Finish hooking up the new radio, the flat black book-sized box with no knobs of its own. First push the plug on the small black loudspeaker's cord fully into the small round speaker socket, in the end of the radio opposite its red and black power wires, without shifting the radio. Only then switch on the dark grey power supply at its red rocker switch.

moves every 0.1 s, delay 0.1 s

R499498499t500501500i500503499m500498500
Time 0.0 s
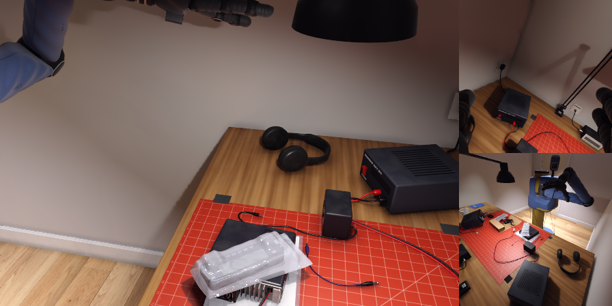C530 R509528438597523509516465408152t500408677i515590678m485590678e371567503

Rt500495497i500518491m500497500
Rt500511504i500518491m500479506
Rt500528509i500514492m500478506
R498498499i500506496m500478505
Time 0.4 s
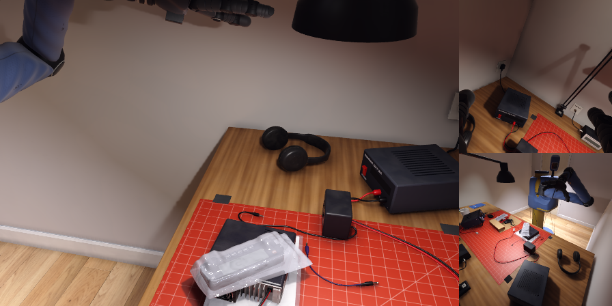C530 R509528439597523509517464408150t500418680i515607670m485574683e371567503

Rt500529506m500477503
Rt500529504m500477502
Rt500529502m500480501
Rt500529500m500485499
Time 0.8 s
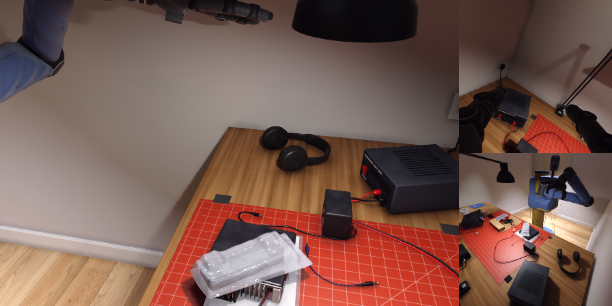C530 R509528439597523509517464408107t500450687i515609668m485551686e371567503

Rt500520498m500490498
Rt500514497m500493498
Rt500510496m500493497
Rt500511495m500493497
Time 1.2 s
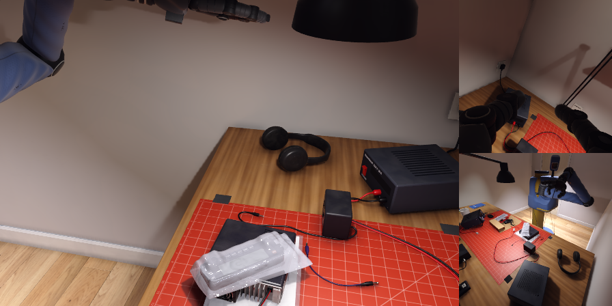C530 R509528439597523509517464408075t500476685i515609668m485538684e371567503

Rt500512494m500494497
Rt500512493m500494497
Rt500512492m500494497
R497497498t500510492m500496498
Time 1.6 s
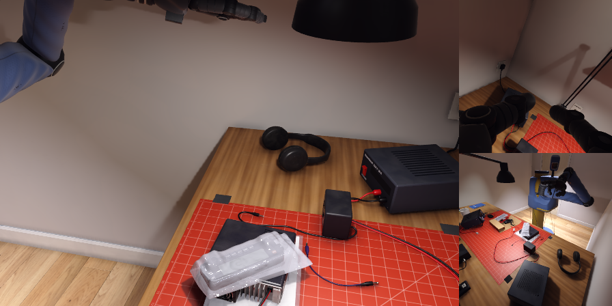C530 R509528439597523509517464408054t500492676i515609668m485529679e371567503

hold
hold
hold
R499507499499501504500
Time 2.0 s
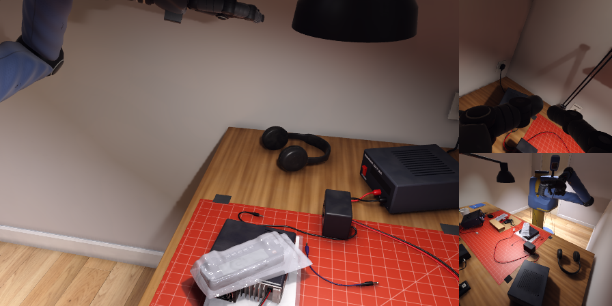C530 R508528438597523509517464408047t500498671i515609668m485527678e371566503

R499516498497503508500
R499525498495505512500
R499532498495506515500
R499536499494506517500e488487501
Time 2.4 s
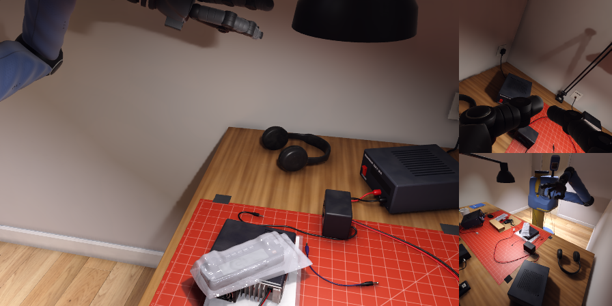C530 R508537438593536502517462409047t500498671i515609668m485527678e370566503

R499537499494506517500e488481500
R498535500494506517500e498489500
R500536498494506518500e502489501
R500538499493506518500e500481501
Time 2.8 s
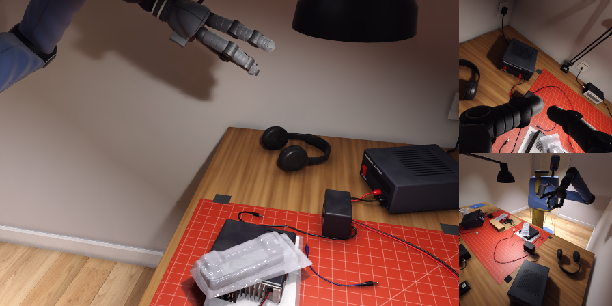C530 R509557437579560489519458411047t500498671i515609668m485527678e368560503

R499537499494506518500
R499537499494506517500
R501537499494506517500e508478500
R501537499494506518500e505462500
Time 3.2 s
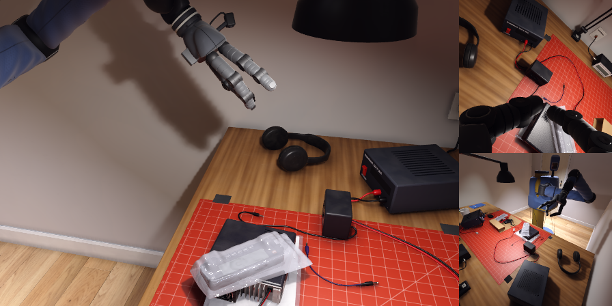C530 R509575437560576476522455414047t500498671i515609668m485527678e370553504

R499535500494506518500e512469500
R500537499494506517500e519474498
R501539500494506517500e520467497
R501540499494506517500e528472496
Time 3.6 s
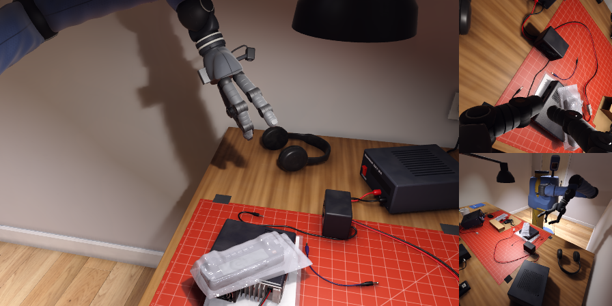C530 R509592436535586463527453416047t500498671i515609668m485527678e377539503

R500542499495505516500e531479496
R500543498496504512500e528488496
R499541499498503507500e521504498
R498533499499501503500e512513500
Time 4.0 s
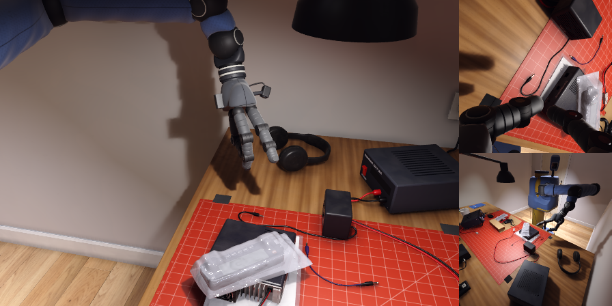C530 R509611436517588456529453417047t500498671i515609668m485527678e387534502

R498524498e506515501
R499512498
hold
hold
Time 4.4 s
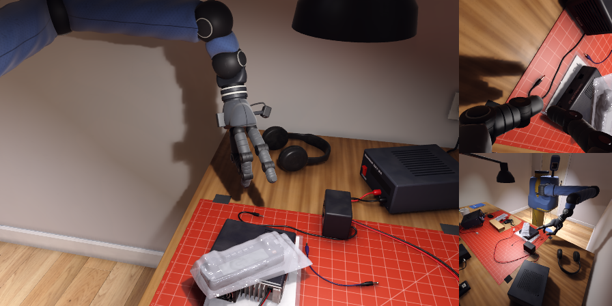C530 R509618435516588455530453417047t500498671i515609668m485527678e388538502

R499498499
R500500499501501500500
R505507498501503500500
R511515497500504500500
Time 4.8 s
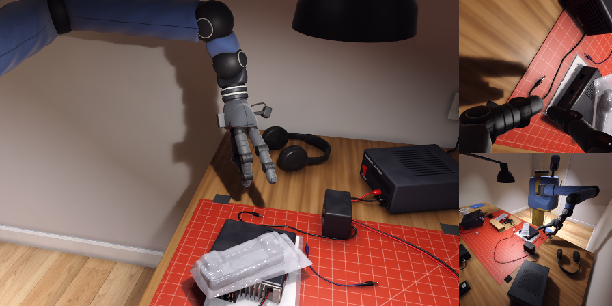C530 R509619435515588456529453417047t500498671i515609668m485527678e389538502

R512521494500505500500
R510522492500505500500
R503518490500503499500
R498511490
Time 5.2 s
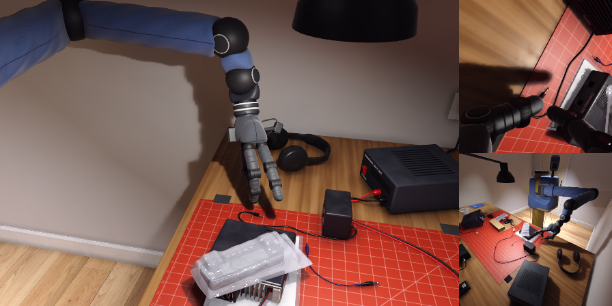C530 R514629432512588454523453415047t500498671i515609668m485527678e397544501

R496504494
R498500498
hold
hold
R499499499
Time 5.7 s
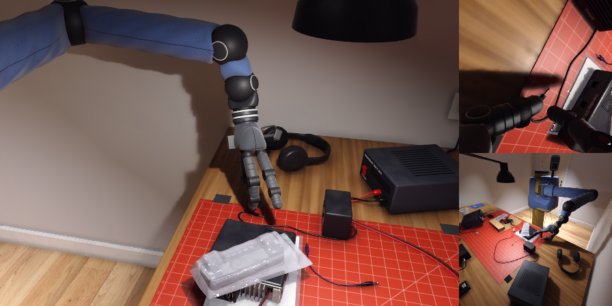C530 R514631431513588455523453415047t500498671i515609668m485527678e397545501

R498500498
R498502496
R498502496
R498502496
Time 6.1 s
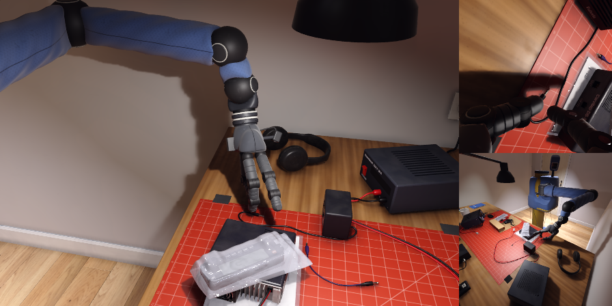C530 R513632430513588455523453415047t500498671i515609668m485527678e397546501

R498502497
R498502497
R498502497
R498501497
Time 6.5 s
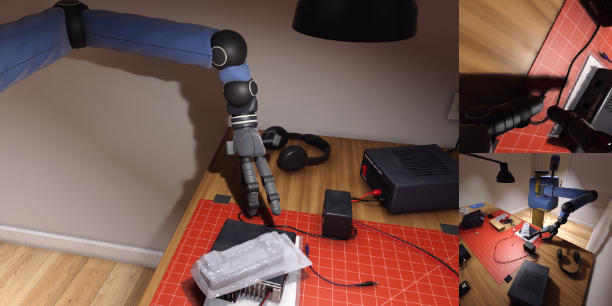C530 R513633429513588455523453415047t500498671i515609668m485527678e397547501

R498501497
R498502497
R497502496
R499498499t500499501
